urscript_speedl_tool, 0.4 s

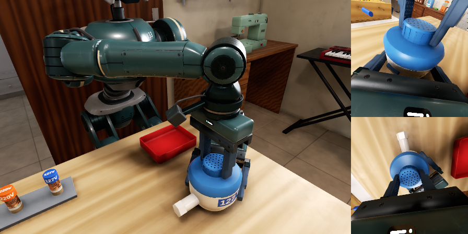R 73 300 319, 0 100 0, -58 0 82, 51. L 75 376 324, -34 31 -89, -93 0 36, 106. Base. Camera 401, -1 51 86, 100 3 0

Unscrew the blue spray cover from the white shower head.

speedl(in_tool([-0.001, -0.001, -0.001, -0.01, 0.01, -2.03]), a=5) # right
rq_move(159) # right
speedl(in_tool([0.000, 0.000, 0.000, 0.00, 0.00, 0.00]), a=5) # left
rq_move(33) # left
set_base([0.000, 0.000, 0.000])
